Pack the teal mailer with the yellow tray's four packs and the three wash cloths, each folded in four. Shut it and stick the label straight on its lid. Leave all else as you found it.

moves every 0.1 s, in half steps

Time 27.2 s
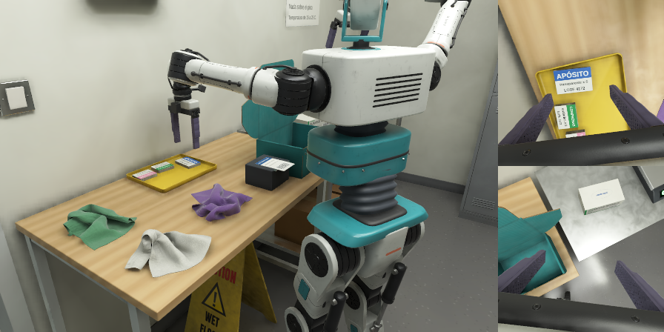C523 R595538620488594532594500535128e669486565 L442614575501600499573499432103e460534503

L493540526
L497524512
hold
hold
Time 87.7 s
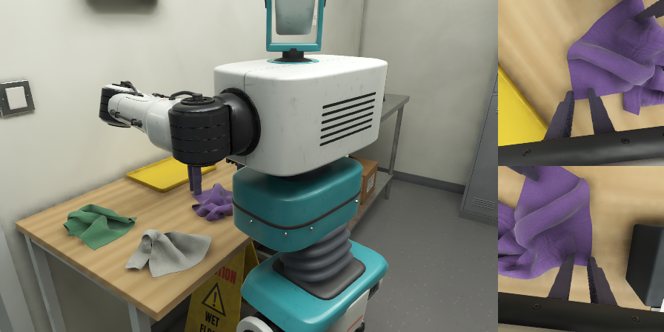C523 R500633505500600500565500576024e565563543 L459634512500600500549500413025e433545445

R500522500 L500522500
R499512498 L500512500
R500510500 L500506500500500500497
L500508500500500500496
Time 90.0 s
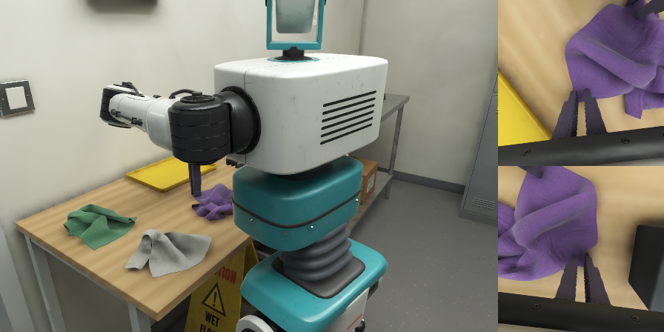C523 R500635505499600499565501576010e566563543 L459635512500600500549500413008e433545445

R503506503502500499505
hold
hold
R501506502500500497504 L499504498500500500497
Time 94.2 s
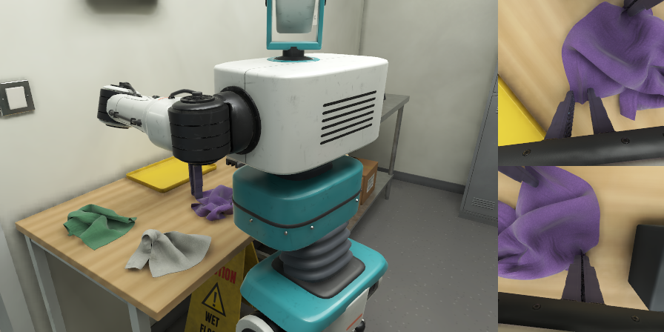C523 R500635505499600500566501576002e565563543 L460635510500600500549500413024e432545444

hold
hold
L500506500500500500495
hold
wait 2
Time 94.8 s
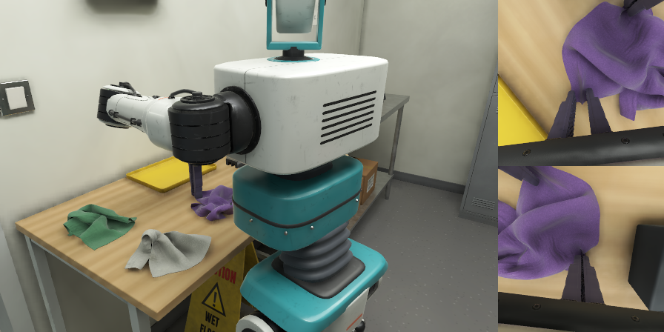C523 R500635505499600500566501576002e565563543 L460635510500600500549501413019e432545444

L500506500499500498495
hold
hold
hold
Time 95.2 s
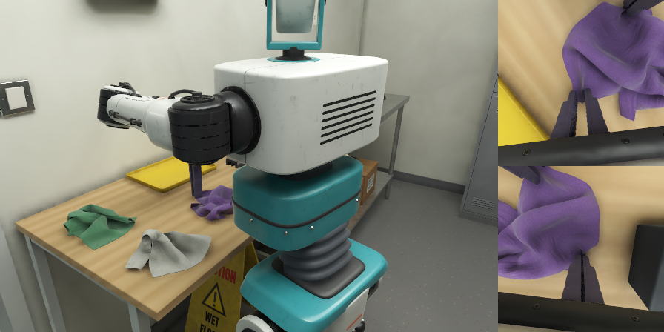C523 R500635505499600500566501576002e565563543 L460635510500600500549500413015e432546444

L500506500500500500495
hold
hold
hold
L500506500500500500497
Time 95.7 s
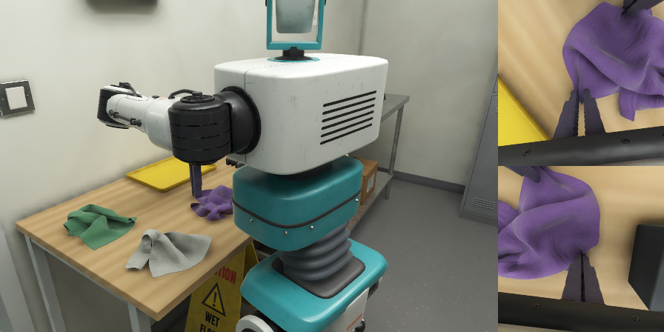C523 R500635505499600500566501576002e565563543 L460635510500600500549500413004e432546444

hold
L498506501500498500504
hold
L500506500500500500495
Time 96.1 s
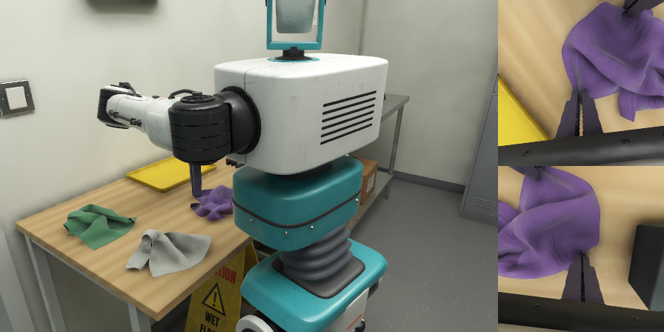C523 R500635505499600500566501575002e565563543 L460635510500600500549500413006e432546444

L500506500
hold
hold
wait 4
R501490502 L500490500
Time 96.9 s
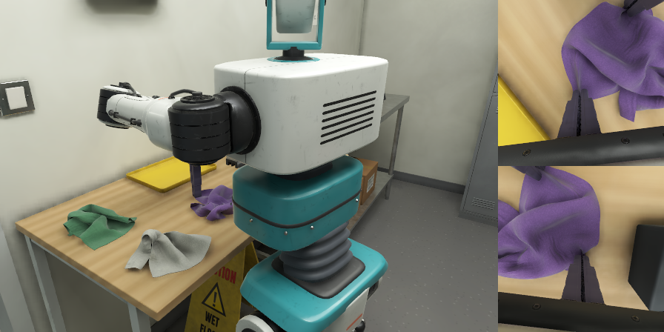C523 R500635505499600500566501576002e565563543 L460635510500600501549500413002e432546444

R501470502502498499500 L500470500
R500446500500494500500e497492503 L499446498e495464497
R502432499500490500500e493466508 L499434493498498501500
R500432500500480500500 L499436486497494500500
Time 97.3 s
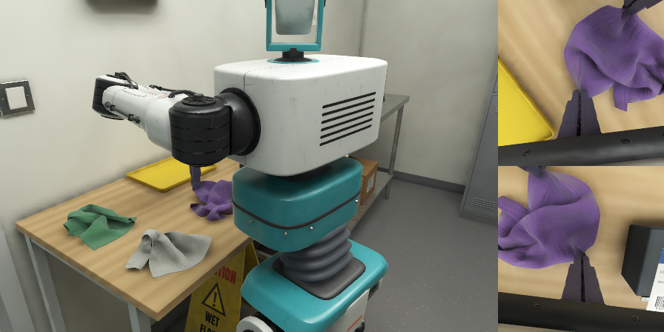C523 R500624505500600500563500578002e565559544 L460625510500600500549501413002e431539443

R499438498500472500500 L499444480499492498500
R499448498500468497500 L500454477500492500500
R499454498500468497500 L500460477500492500500
R499460498500468500500 L500462477499490498500
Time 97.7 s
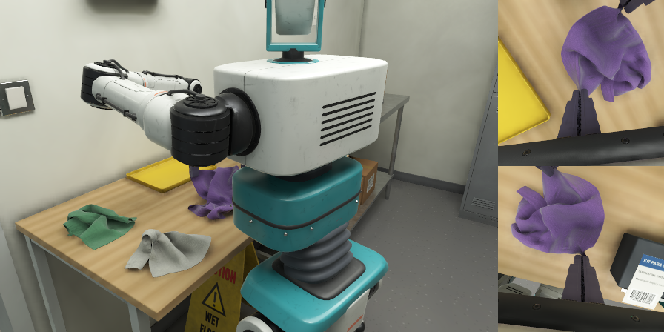C523 R500612505500600500543500590002e563552545 L459614505500600501555501416002e427533438

R497464497500470500500 L500462474499490498500
R499468498500472500500 L498454466498488501500e486464473
R499472498500474500500 L497446458498484501500
R499470498500474500500 L500452464499486498500
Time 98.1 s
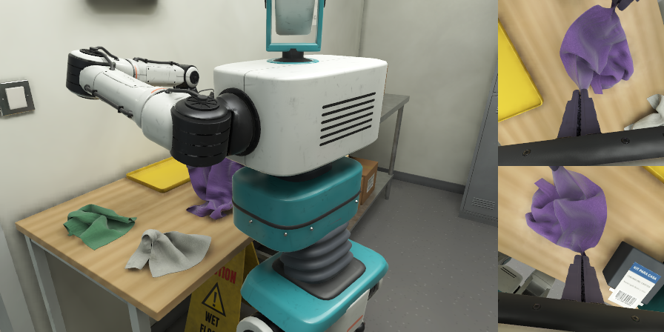C523 R500605504500600500525500597002e562549545 L459605499500600500561501421002e424526432

R499466498500470500500 L500462472499490498500
R497466500500468500500 L498470476498492501500
R497464500500468500500 L501472479500492500500
R497464500500468500500e493468501 L502472478499492498500
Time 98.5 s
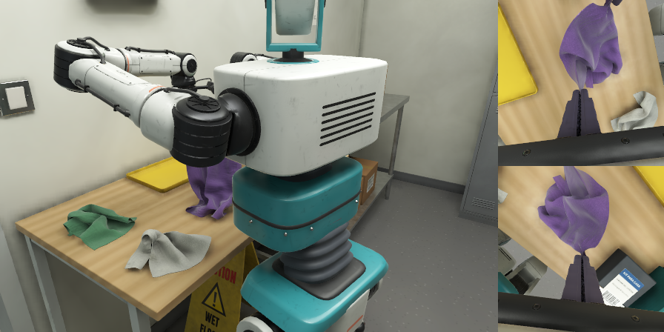C523 R499597504499600500499500600002e560545545 L459596492500600500568501426002e421522427

R497464500502468499500e497454500 L504472476499492498500
R497464500500468500500e495460497 L502472478500492500500
R494464499499468498500e496466498 L504472476500494500500
R496464501499468498500e497464497 L504472476498494501500
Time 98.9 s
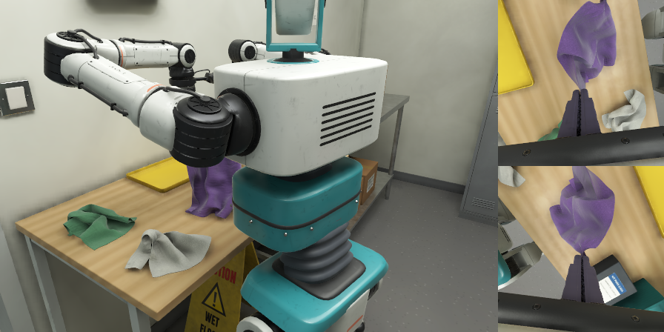C523 R498588504500600500475500597002e560536545 L460589487500600500572500430002e420518423

R496464501500468500500e497472497 L504472476498494501500
R494464502501468502500e495480497 L507474474499494498500
R494462502500468500500e496472495 L507472474499494498500
R494462502500468500500e497464493 L508466468500492500500
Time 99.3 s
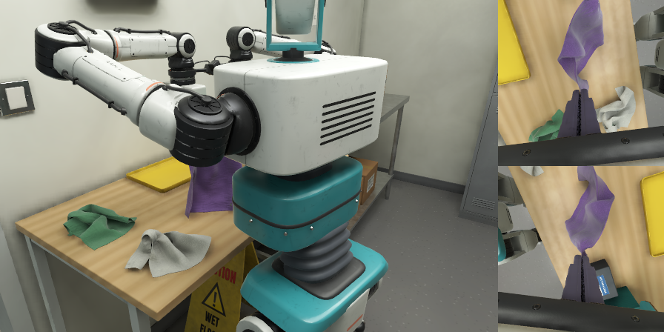C523 R497580504500600500452500587002e559530544 L461583481500600500575500434002e419514419

R493464501500466500500e497466493 L511460463500492500500
R493464501500466500500e497468493 L515456458500492500500
R493462503500468500500e498468491 L513454456500492500500
R493462503500468500500e499472493 L513454456497490500500
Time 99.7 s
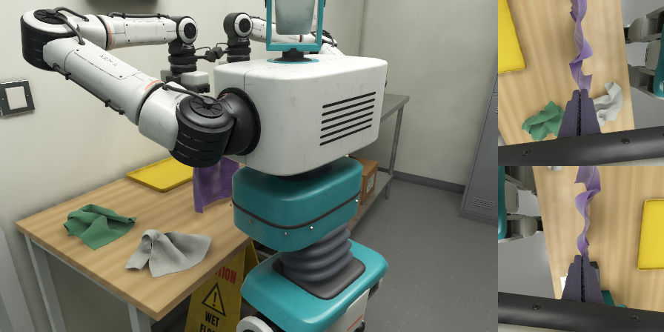C523 R496572505500600500431500572002e558522542 L463574472500600501579501438002e419509412

R494464502500470500500e498472491 L513456459497490500500
R494472502500476500500e499474493 L509464467
R496480501501482502500e501482494 L507474477499496498500
R497490500501490502500e503490497 L504488486499496498500
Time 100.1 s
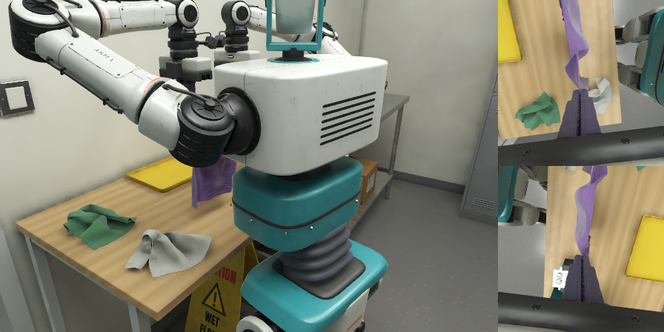C523 R495566505500600500420500559002e558517541 L466566465500600500581500442002e419505407

R498498501500496500500
L500500500
hold
hold
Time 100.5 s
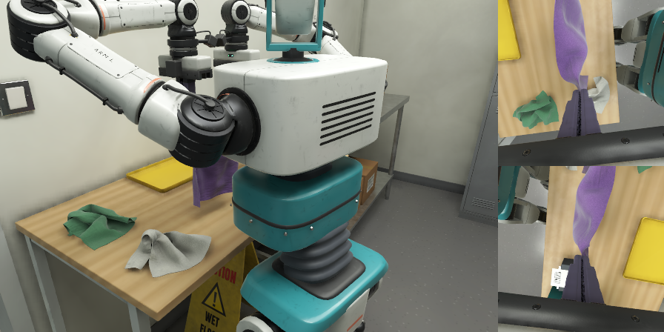C523 R494565505500600500418500557002e558517540 L466565464500600500582500443002e419505406

hold
hold
hold
hold
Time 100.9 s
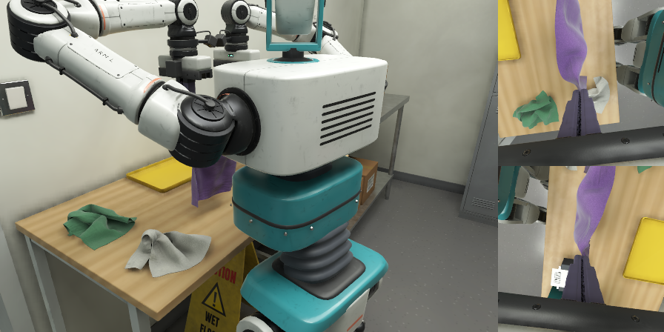C523 R494565505500600500418500557002e558517540 L466565464500600500582500443002e419505406

hold
hold
hold
hold
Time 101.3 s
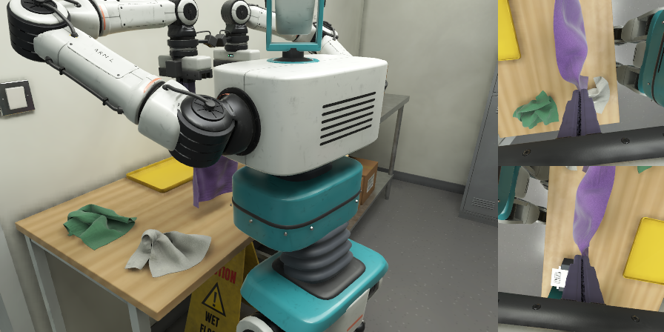C523 R494565505500600500418500557002e558517540 L466565464500600500582500443002e419505406

hold
hold
hold
hold
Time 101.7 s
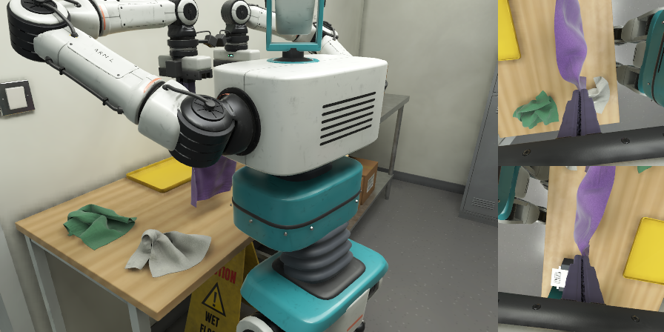C523 R494565505500600500418500557002e558517540 L466565464500600500582500443002e419505406

hold
hold
hold
hold
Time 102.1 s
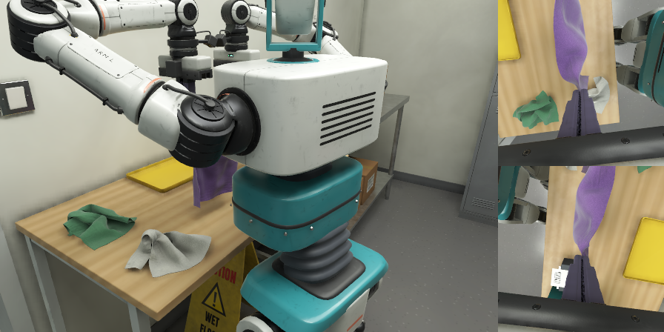C523 R494565505500600500418500557002e558517540 L466565464500600500582500443002e419505406

hold
hold
hold
hold
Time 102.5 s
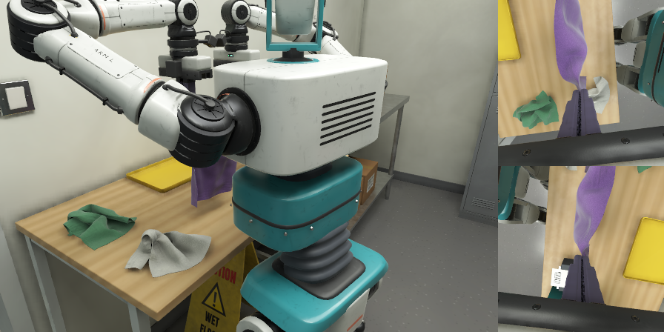C523 R494565505500600500418500557002e558517540 L466565464500600500582500443002e419505406

hold
hold
hold
hold
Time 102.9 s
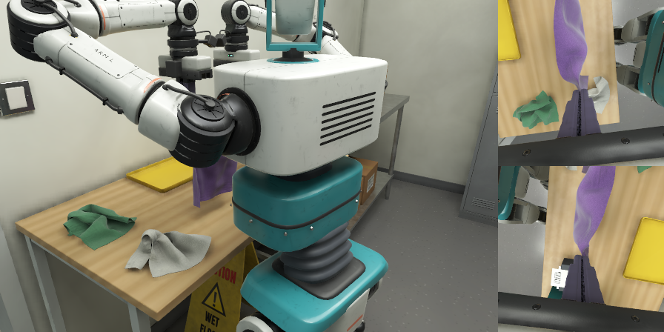C523 R494565505500600500418500557002e558517540 L466565464500600500582500443002e419505406

hold
hold
hold
hold
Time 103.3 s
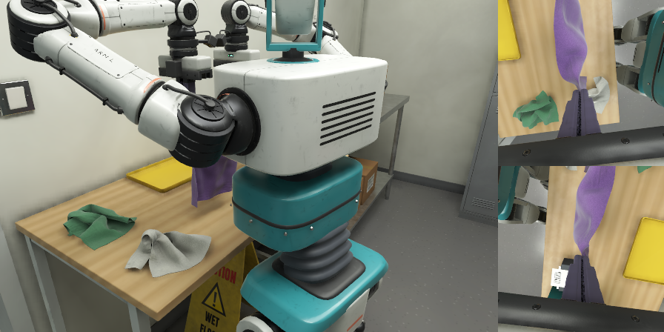C523 R494565505500600500418500557002e558517540 L466565464500600500582500443002e419505406

hold
R510504497 L508506494
R521512491 L518512488
R534520485 L528518480
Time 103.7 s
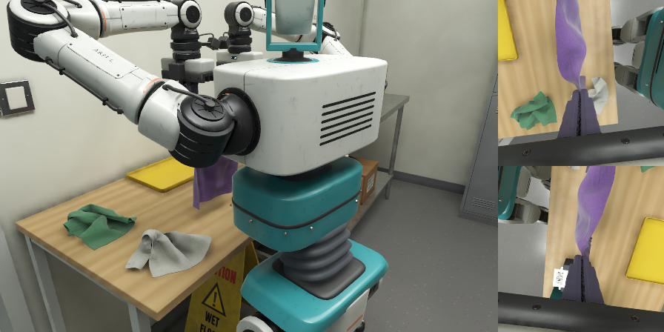C523 R497567504500600500418500557002e560517541 L468567462500600500582500443002e419505406

R543524483 L536524474e504492499
R545526482 L540526473
R543528481 L540528473
R540532483 L534532475
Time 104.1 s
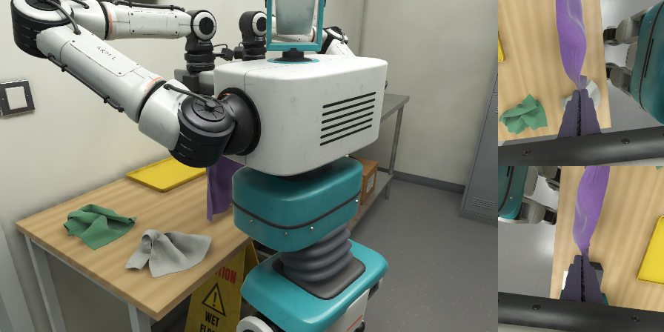C523 R507573500499600500418499557002e566520543 L477573456500600500582500443002e420503407

R531538491 L523538481
R510542502 L505542496
R487544516e498518504 L485544510
R472544523 L471542518
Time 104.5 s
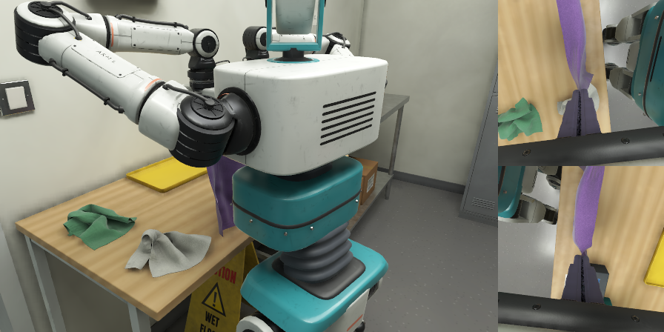C523 R508582501500600500418500557002e569525544 L476582456500600499582499443002e419507409

R466540522 L466540522
R466536522 L465538523
R466536525 L465536523
R464536526 L465536523
